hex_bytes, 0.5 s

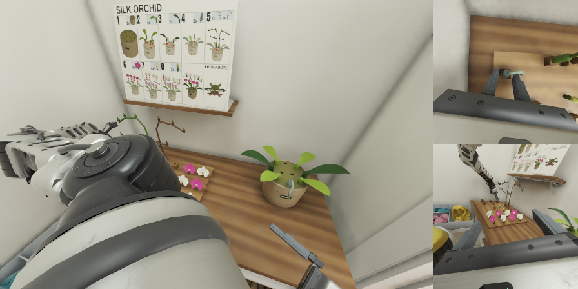R 80 341 100, -68 -2 73, 67 -42 61, 110. L -447 463 564, 23 86 46, 89 0 -45, 30. Base. Head 61 36. Camera 520, 0 59 81, 100 0 0

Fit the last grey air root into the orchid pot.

8008008008008008000007FE8078408157F380DFFF800800800800800
